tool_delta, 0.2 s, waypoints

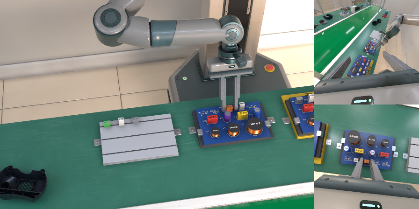R 202 1271 1034, 5 95 -32, -99 0 -15, 27. L 576 994 1061, -76 58 -31, -54 -29 79, 128. Base. Camera 1306, -1 77 63, 100 2 0

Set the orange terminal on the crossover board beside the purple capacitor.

R501500498500500500507 L500500500500500500500 B500500500
